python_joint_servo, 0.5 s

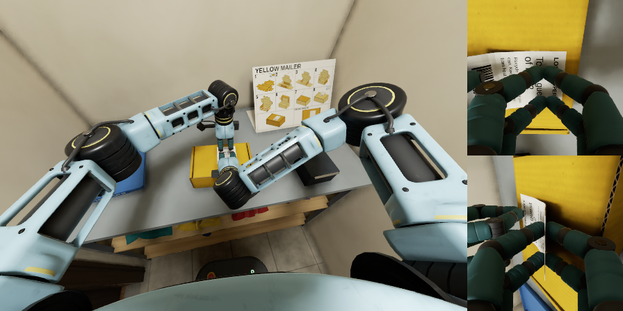R joints 96 16 -119 123 -149 87 120, 459 -21 927, 79 0 -62, -62 -2 -79, 0, tips 19 -6 130, 19 6 129, -19 5 129, -19 -6 129. L joints 81 3 -84 60 -101 91 57, 534 -18 927, 0 1 -100, 100 0 0, 0, tips 19 5 131, 19 -8 131, -19 -5 131, -19 8 131. Torso joints 699. Base. Head -6 52. Camera 129 -9 1392, 61 -6 -79, -10 -99 0
right.servo_j([1.680, 0.275, -2.081, 2.148, -2.605, 1.517, 2.103])
right.gripper.move(0.000)
right.move_thumb(0.019, -0.006, 0.130)
right.move_index(0.019, 0.006, 0.129)
right.move_middle(-0.019, 0.005, 0.129)
right.move_ring(-0.019, -0.006, 0.129)
left.servo_j([1.422, 0.046, -1.463, 1.052, -1.755, 1.590, 0.995])
left.gripper.move(0.000)
left.move_thumb(0.019, 0.005, 0.131)
left.move_index(0.019, -0.008, 0.131)
left.move_middle(-0.019, -0.005, 0.131)
left.move_ring(-0.019, 0.008, 0.131)
torso.move(0.699)
base.move(0.000, 0.000, 0.000)
head.move(-0.103, 0.908)

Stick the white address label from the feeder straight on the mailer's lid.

right.servo_j([1.680, 0.277, -2.082, 2.147, -2.606, 1.513, 2.101])
right.move_thumb(0.019, 0.003, 0.126)
right.move_index(0.019, -0.007, 0.122)
right.move_middle(-0.019, -0.009, 0.121)
right.move_ring(-0.019, 0.009, 0.121)
left.servo_j([1.391, 0.038, -1.481, 1.035, -1.774, 1.549, 0.991])
left.move_thumb(0.019, -0.011, 0.122)
left.move_index(0.019, 0.015, 0.116)
left.move_middle(-0.019, 0.019, 0.115)
left.move_ring(-0.019, -0.015, 0.116)
